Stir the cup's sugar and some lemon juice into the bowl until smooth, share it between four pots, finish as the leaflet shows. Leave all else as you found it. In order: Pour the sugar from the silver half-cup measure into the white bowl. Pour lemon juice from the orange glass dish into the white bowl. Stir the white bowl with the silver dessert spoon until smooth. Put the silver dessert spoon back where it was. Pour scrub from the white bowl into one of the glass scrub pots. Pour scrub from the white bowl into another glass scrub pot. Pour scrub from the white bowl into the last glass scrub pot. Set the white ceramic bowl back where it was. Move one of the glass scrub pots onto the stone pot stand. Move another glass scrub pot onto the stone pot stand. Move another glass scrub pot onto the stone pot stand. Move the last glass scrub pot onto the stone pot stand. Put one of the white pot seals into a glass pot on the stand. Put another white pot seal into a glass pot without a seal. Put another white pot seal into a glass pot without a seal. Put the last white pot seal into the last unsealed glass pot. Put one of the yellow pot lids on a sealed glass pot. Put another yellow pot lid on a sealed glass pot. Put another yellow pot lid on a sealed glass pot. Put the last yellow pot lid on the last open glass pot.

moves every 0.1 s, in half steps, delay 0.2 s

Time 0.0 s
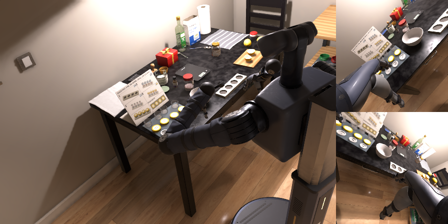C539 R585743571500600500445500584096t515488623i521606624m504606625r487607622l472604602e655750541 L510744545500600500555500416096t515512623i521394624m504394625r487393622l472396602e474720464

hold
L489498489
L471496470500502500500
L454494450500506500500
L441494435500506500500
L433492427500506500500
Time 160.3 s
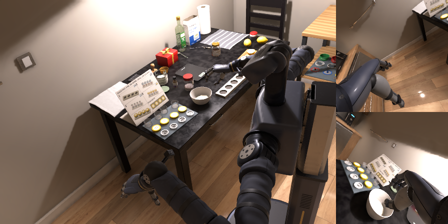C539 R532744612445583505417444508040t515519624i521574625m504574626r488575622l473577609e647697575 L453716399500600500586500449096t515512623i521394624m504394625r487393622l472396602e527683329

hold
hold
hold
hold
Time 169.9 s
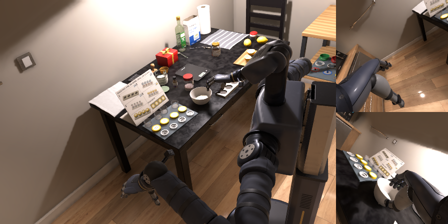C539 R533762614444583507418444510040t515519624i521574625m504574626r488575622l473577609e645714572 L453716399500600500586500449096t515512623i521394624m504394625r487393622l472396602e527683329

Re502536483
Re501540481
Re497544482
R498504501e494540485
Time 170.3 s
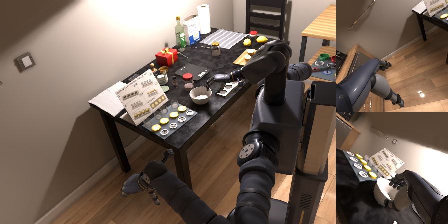C539 R533762614444583507418444510040t515519624i521574625m504574626r488575622l473577609e646721569 L453716399500600500586500449096t515512623i521394624m504394625r487393622l472396602e527683329

R497514503e492526492
R495524505e488524495
R493534504499500498500e484530496
R491538506500500500500e476558479
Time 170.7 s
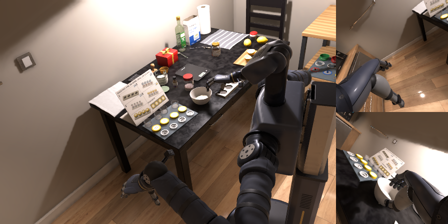C539 R533764614444583507418444510040t515519624i521574625m504574626r488575622l473577609e644728567 L453716399500600500586500449096t515512623i521394624m504394625r487393622l472396602e527683329

R491538506e460594459
R491536504500500500500e458586459
R490530503e466556474
R492518500e477530485
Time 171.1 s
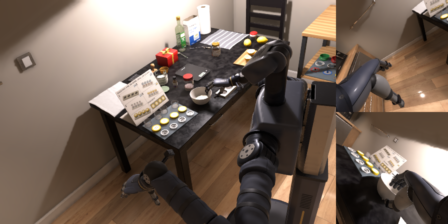C539 R531772615444583507418444510040t515519624i521574625m504574626r488575622l473577609e636744560 L453716399500600500586500449096t515512623i521394624m504394625r487393622l472396602e527683329

Re490514492
R502502499
R502500501
hold
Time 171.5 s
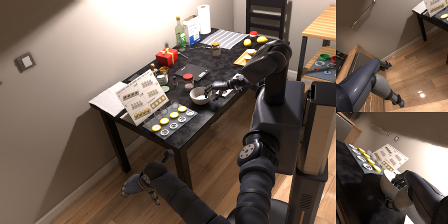C539 R530776615445583507418444510040t515519624i521574625m504574626r488575622l473577609e633748558 L453716399500600500586500449096t515512623i521394624m504394625r487393622l472396602e527683329

hold
hold
hold
hold
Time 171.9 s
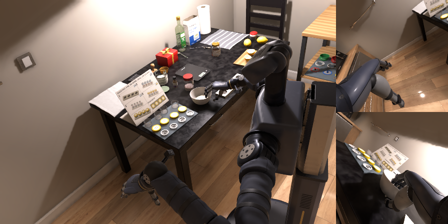C539 R530776616445583507418444510040t515519624i521574625m504574626r488575622l473577609e633748558 L453716399500600500586500449096t515512623i521394624m504394625r487393622l472396602e527683329

hold
hold
hold
hold
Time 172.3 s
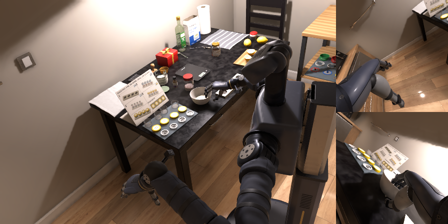C539 R530776616445583507418444510040t515519624i521574625m504574626r488575622l473577609e633748558 L453716399500600500586500449096t515512623i521394624m504394625r487393622l472396602e527683329

hold
hold
hold
hold
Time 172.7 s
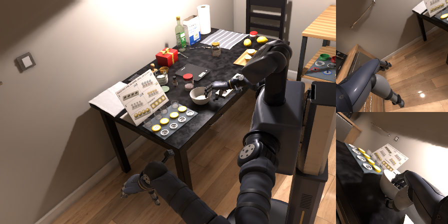C539 R530776616445583507418444510040t515519624i521574625m504574626r488575622l473577609e633748558 L453716399500600500586500449096t515512623i521394624m504394625r487393622l472396602e527683329

hold
hold
hold
hold
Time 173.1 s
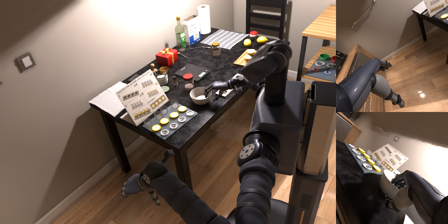C539 R530776616445583507418444510040t515519624i521574625m504574626r488575622l473577609e633748558 L453716399500600500586500449096t515512623i521394624m504394625r487393622l472396602e527683329

hold
hold
hold
hold
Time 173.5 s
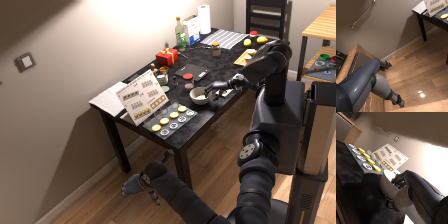C539 R530776616445583507418444510040t515519624i521574625m504574626r488575622l473577609e633748558 L453716399500600500586500449096t515512623i521394624m504394625r487393622l472396602e527683329

hold
hold
hold
hold
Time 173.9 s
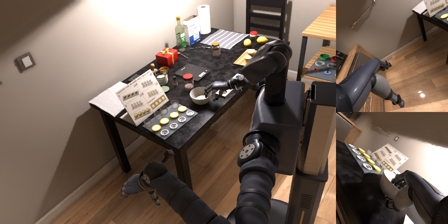C539 R530776616445583507418444510040t515519624i521574625m504574626r488575622l473577609e633748558 L453716399500600500586500449096t515512623i521394624m504394625r487393622l472396602e527683329

hold
hold
hold
hold
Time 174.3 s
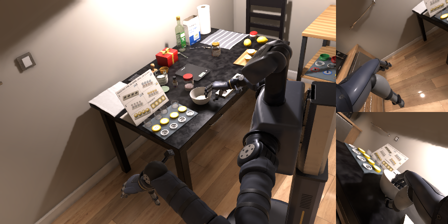C539 R530776616445583507418444510040t515519624i521574625m504574626r488575622l473577609e633748558 L453716399500600500586500449096t515512623i521394624m504394625r487393622l472396602e527683329

hold
hold
hold
hold
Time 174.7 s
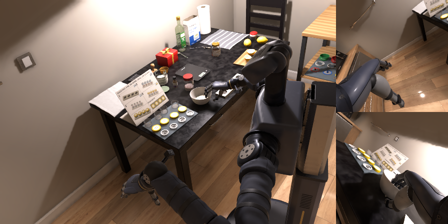C539 R530776616445583507418444510040t515519624i521574625m504574626r488575622l473577609e633748558 L453716399500600500586500449096t515512623i521394624m504394625r487393622l472396602e527683329

hold
hold
hold
hold
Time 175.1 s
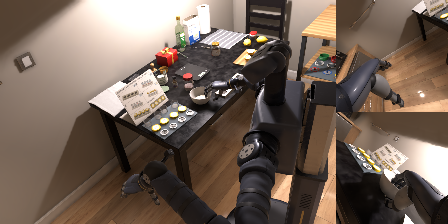C539 R530776616445583507418444510040t515519624i521574625m504574626r488575622l473577609e633748558 L453716399500600500586500449096t515512623i521394624m504394625r487393622l472396602e527683329

hold
hold
Rt500502500i500497500m500497500r500497500l500498500
Rt500505500i500495500m500494500r500495500l500496500
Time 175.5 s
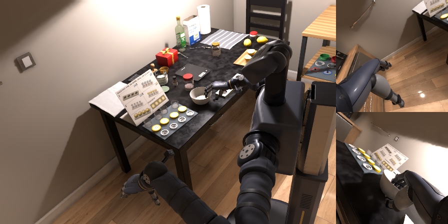C539 R530776616445583507418444510040t515519624i521574625m504574626r488575622l473577609e633748558 L453716399500600500586500449096t515512623i521394624m504394625r487393622l472396602e527683329

Ri500495500r500495500l500496500
Rt500504500i500495500m500494500r500495500l500496500
Rt500504500i500495500m500494500r500495500l500495500
Rt500504500i500495500m500494500r500495500
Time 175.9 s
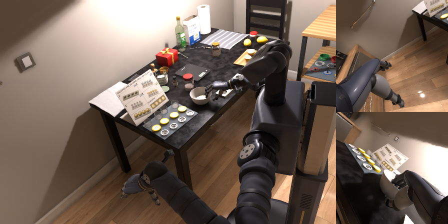C539 R530776616445583507418444510032t515523624i521570625m504570626r488571622l473574609e633748558 L453716399500600500586500449096t515512623i521394624m504394625r487393622l472396602e527683329

Rt500504500i500495500m500494500r500495500l500495500
Rt500504500i500495500m500494500r500495500l500495500
Rt500504500i500495500m500494500r500495500l500495500
Rt500504500i500494500m500494500r500495500l500495500
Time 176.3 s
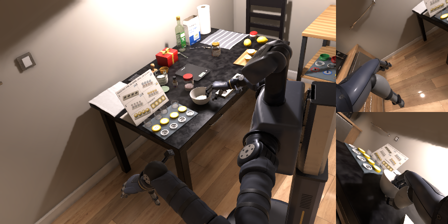C539 R530776616445583507418444510020t515528624i521564626m504562626r488564622l472568609e633748558 L453716399500600500586500449096t515512623i521394624m504394625r487393622l472396602e527683329

Rt500504500i500494500m500494500r500495500l500495500
Rt500504500i500494500m500494499r500495500l500495500
Rt499505500i500499499m500495499r500495500l500500499
Rt499505500r500495500l500501500
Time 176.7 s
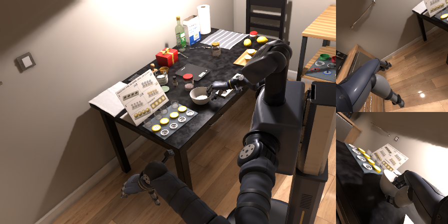C539 R530776616445583507418444510010t516532624i521558626m504555626r488559622l472563610e633748558 L453716399500600500586500449096t515512623i521394624m504394625r487393622l472396602e527683329

Rt500505500m499500500r500495500l500502500
Rt500505500
Rt500503499m500499499r500499499l500499500
Rt501514495i499493498m501495498r500496498
